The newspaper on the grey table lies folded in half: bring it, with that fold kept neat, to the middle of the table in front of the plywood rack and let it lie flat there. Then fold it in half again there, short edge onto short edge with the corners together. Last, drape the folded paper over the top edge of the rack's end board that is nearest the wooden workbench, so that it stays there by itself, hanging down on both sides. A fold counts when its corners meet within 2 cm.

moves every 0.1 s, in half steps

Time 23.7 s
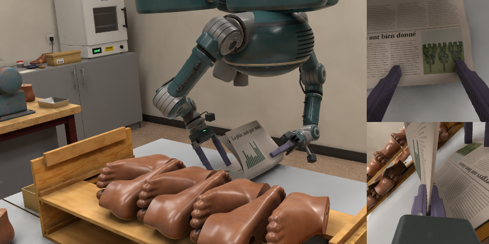C516 R561634610428509431462578550003e615581678 L521644612543582462433500425080e484576584

R458506502444504432500 L481502477
R463510507446502435500 L484502483
R469514510452502442500 L489502488
R478516511463500456500 L495502493
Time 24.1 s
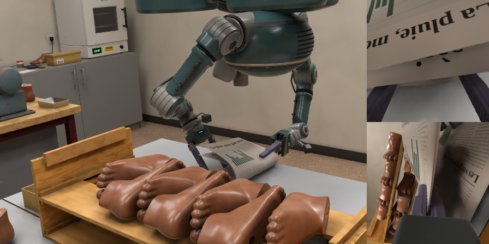C516 R554636611432514428499598519003e608581682 L518644609543582462433500425080e483575581

R487518507474500470500
R494516503487500484500
R498518500
R500518500
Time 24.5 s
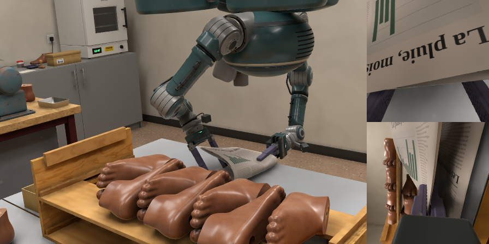C516 R553639612434514426509599510003e604583682 L518644609543582462433500425080e483575581

R500520500
R500518500
R500516500 L498500498
L489492508
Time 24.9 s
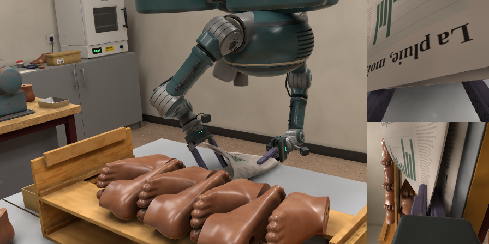C516 R553642612434513426508599510003e603584680 L518643609543582462433500426080e483575581

L477476519
L461452540
R500506500502500498500 L449428551498500498500
L459398549e463456542
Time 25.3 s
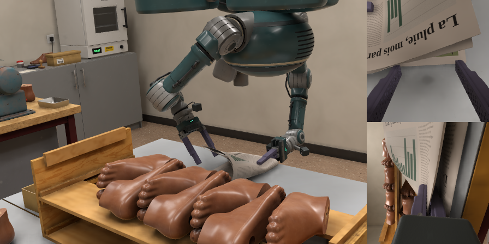C516 R553642612433513427509599510003e603585680 L510633617543581461434500425080e480572585

L477374537497502496500e452432538
L494362524495502495500e447414533
L507364513492500491500e461422528
R500506500 L536382487485500485500e476450515
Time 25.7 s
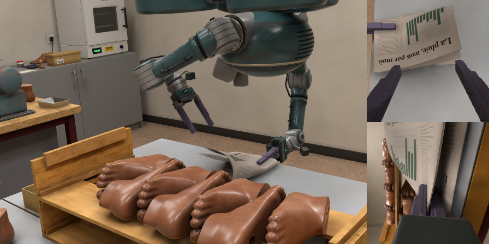C516 R553642612433513426509599510003e603585680 L509607622546579459433500426080e471557592

L567412458482500479500e493488497
L591458433482500481500e502514477
L596504420
L581556427498500498500
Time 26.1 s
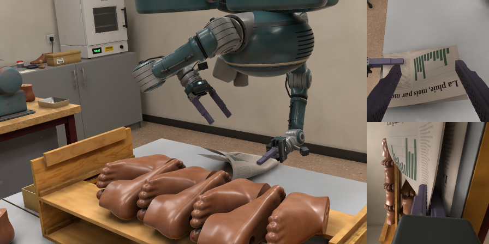C516 R553642612434513426509599510003e603585680 L526601609552570452433499426080e471558589

L560594441508500509500
L537626458516498517500
L520638469523498524500
L509636482525500526500
